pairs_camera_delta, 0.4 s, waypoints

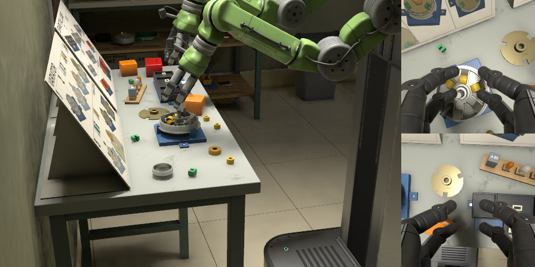R -75 -218 1647, -31 90 30, -26 -38 89, 30, tips 18 -23 146, 18 23 147, -18 23 146, -18 -23 147. L -70 -96 1468, -49 78 38, 20 -32 93, 24, tips 18 20 147, 18 -20 147, -18 -23 147, -18 21 147. Base. Camera 605, -1 -91 -40

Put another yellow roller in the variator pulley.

R: position x=+2 y=-1 z=+0 rotation rx=+0.0 ry=+0.0 rz=+0.1 thumb thumb_x=+0 thumb_y=+0 thumb_z=+0 index index_x=+0 index_y=+0 index_z=+0 middle middle_x=+0 middle_y=+0 middle_z=+0 ring ring_x=+0 ring_y=+0 ring_z=+0 | L: position x=+85 y=+12 z=+23 rotation rx=+2.6 ry=-24.1 rz=+17.5 grip=+4 thumb thumb_x=+0 thumb_y=+2 thumb_z=+0 index index_x=+0 index_y=-2 index_z=+0 middle middle_x=+0 middle_y=+1 middle_z=-1 ring ring_x=+0 ring_y=+2 ring_z=+0 | base forward=+0 left=+0 turn_left=+0.0
